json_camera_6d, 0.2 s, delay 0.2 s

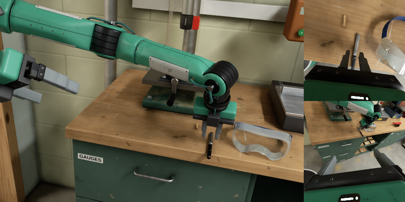R -188 -17 565, 62 31 73, 78 -14 -61, 110. L 174 97 888, 2 74 68, 97 15 -19, 27. Camera 484, 6 -91 -41
{"right": {"position": [-0.188, -0.017, 0.565], "rotation": [0.084, -0.941, 0.327, 0.784, -0.141, -0.605], "gripper": 0.110}, "left": {"position": [0.174, 0.097, 0.888], "rotation": [0.237, -0.661, 0.712, 0.971, 0.148, -0.187], "gripper": 0.027}}

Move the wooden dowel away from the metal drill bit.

{"right": {"position": [-0.188, -0.017, 0.566], "rotation": [0.083, -0.941, 0.328, 0.783, -0.142, -0.605], "gripper": 0.110}, "left": {"position": [0.158, 0.064, 0.955], "rotation": [0.196, -0.694, 0.692, 0.980, 0.135, -0.143], "gripper": 0.027}}
